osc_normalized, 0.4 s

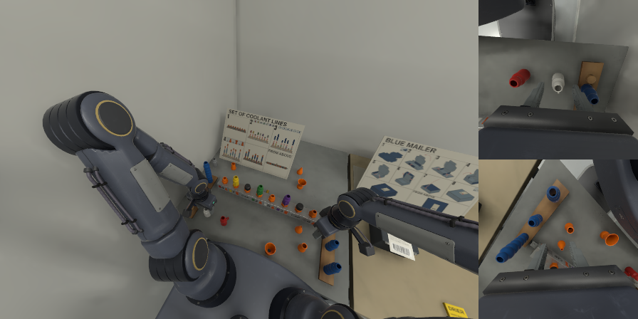R 321 -165 153, 0 0 -100, -72 69 0, 45. L 259 290 67, 0 0 -100, 2 100 0, 56. Base. Camera 43 31 742, 60 26 -75, 40 -92 0

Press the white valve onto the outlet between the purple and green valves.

[0.004, 0.001, -0.003, 0.000, 0.000, 0.000, 0.19, 0.002, 0.002, -0.239, -0.001, 0.004, 0.000, 0.71, 0.000, 0.000, 0.000]
